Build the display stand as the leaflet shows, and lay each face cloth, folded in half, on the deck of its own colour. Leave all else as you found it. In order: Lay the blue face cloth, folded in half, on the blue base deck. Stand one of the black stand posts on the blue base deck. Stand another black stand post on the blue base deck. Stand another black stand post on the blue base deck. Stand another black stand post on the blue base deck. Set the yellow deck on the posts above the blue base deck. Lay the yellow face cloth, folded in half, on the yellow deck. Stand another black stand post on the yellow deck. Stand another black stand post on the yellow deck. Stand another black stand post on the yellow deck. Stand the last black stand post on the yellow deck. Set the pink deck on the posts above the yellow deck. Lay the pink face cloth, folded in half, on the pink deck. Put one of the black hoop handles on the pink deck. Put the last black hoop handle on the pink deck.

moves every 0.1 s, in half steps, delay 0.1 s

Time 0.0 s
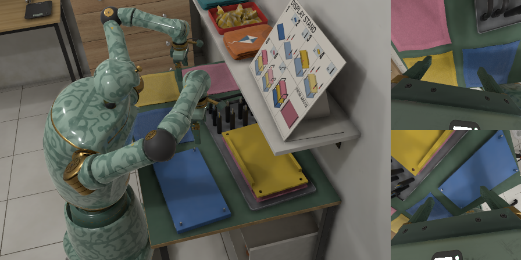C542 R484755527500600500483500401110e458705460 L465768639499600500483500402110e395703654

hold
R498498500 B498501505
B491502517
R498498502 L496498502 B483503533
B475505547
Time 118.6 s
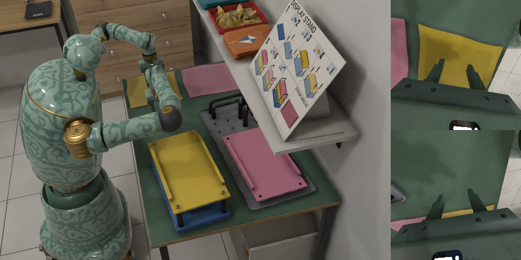C542 R438794609496598517402500479055e457737529 L428794657504598483402500479053e368746710

B500553500
B500548499
B500541500
B500533500
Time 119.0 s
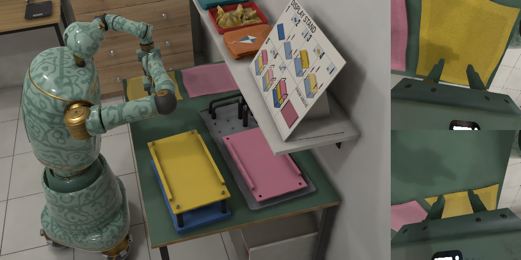C542 R433794632496598517402500479055e452737552 L423795680504598483402500479053e363746733

B500523500
B500512500
hold
hold
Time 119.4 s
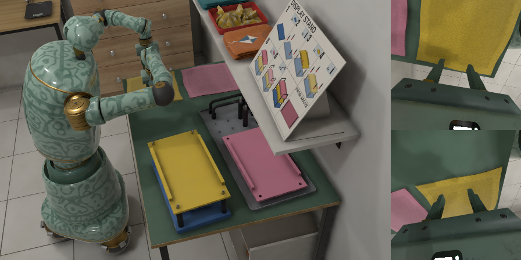C542 R431794643496598517402500479055e450737562 L421795691504598482402500479053e361746743

hold
hold
R498506500 L498506500
R500512500 L498512500
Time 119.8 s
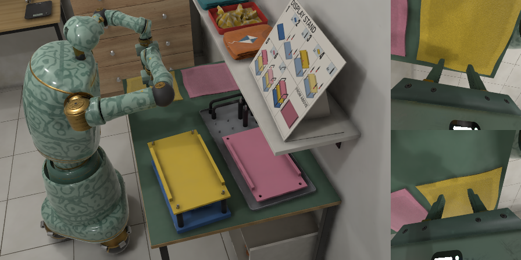C542 R431794642496598517402500479055e450737562 L421795691504598483402500479053e361746743

R500520502 L498520502
R498528504 L500526504
R498530504 L498528504
R498528504 L498528504
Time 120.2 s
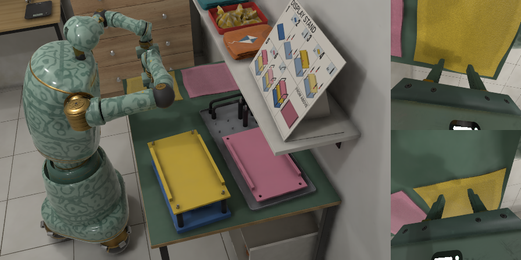C542 R431798643496598517402500479055e450740563 L421799691504598483402500479053e360747743

R498526502 L498526502
R498524500 L498524502
R500520500 L500522500
R500516500 L500518500
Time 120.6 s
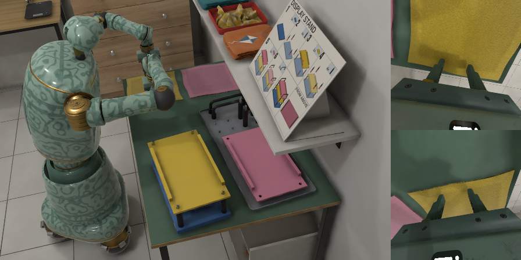C542 R431805643496598517402500479055e450744564 L421805692504598483402500479053e359749743

R500514500 L500512500
R498510500 L498508500
R498506500 L498506498
R498504498 L498504498
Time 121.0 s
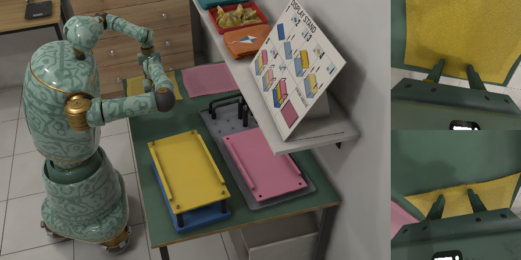C542 R431808644496598517402500479055e450746564 L421809692504598483402500479053e359751743

L498504500500500502500
hold
hold
R498504500498500500496 L498502498500500500497
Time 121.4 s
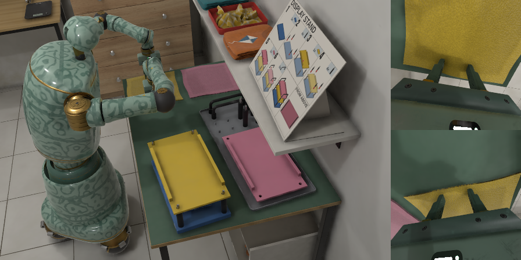C542 R431808644496598517402500479055e450746564 L421809692503598483402500479053e360751743

hold
L498504500
hold
hold
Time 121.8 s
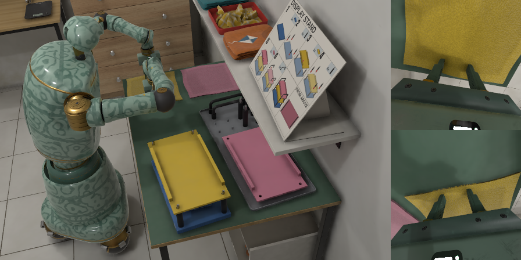C542 R431808644496599517402500479051e450746564 L421809692504598483402500479053e360751743

R500504498500500500497
R500504498500500500505 L500502500500500500495
hold
R500504500500502500505 L500504500500500500495
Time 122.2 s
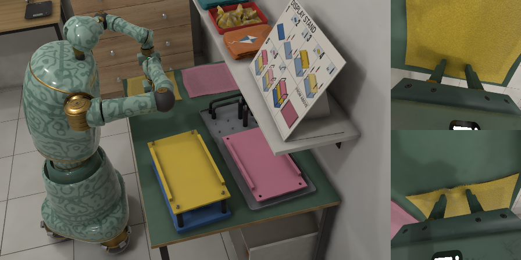C542 R431808644496598517402500479047e450746564 L421809692504598483402500479046e360751743

hold
hold
R498504500500500500505 L498504500500500500495
hold
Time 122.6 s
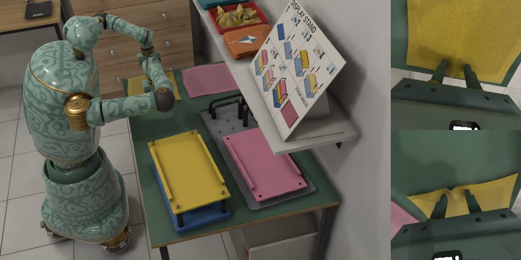C542 R431808644497598517402500479042e450746564 L421809692504598483402500479041e360751743

R500504498500500500490
R500504498500500500495 L500504500500500502495
hold
hold
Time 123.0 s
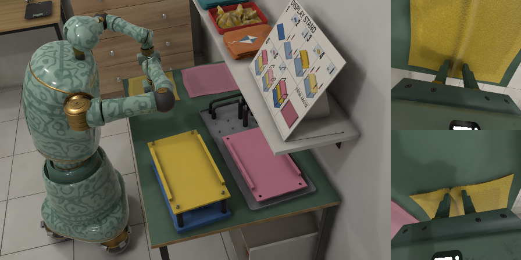C542 R431808644497598517402501479032e450746564 L421809692504598483402500479032e360751743

hold
R500504500498500502496 L500504500500500500496
hold
R498504500500500500497 L498504500500500500497
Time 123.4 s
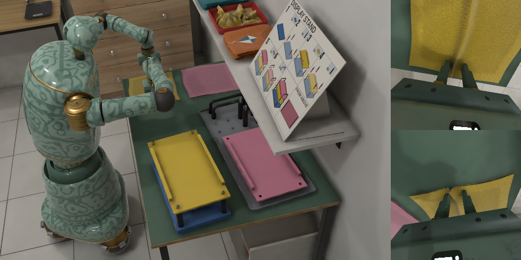C542 R431808644496598517402500479028e450746564 L421809692503598483402500479028e360751743

hold
hold
R500504498500500500497 L500504500500500500497
hold
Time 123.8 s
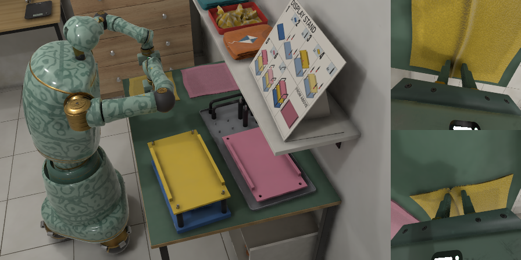C542 R431808644497598517402500480026e450746564 L421809692504598483402500479026e360751743

hold
R500504500498500500495 L498504500500500500495
hold
hold
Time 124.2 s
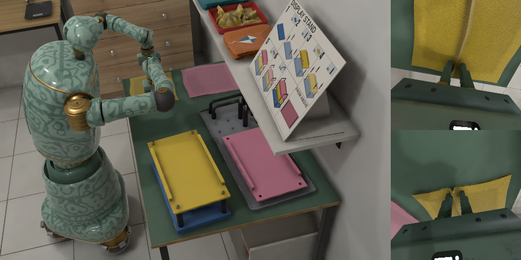C542 R431808644497599517402500479019e450746564 L421809692504598483402500479019e359751743

R500504498500500500495 L500504500500500502495
hold
hold
hold
R498506500500500502495 L498504500500500500495
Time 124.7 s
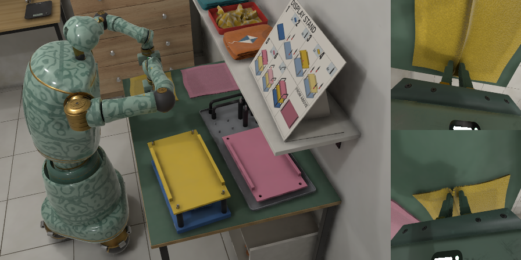C542 R431808644497598517402500479015e450746564 L421809692503599483402500479015e360751743

hold
hold
hold
R500506498500500500494 L498506498498500500497
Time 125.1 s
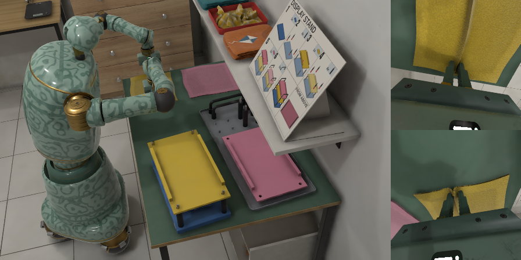C542 R431808644496598517402500480013e450746564 L421809692504599483402500478011e360751743

L498506498498500500497
hold
L498506500500500502500
R500506500498500500495
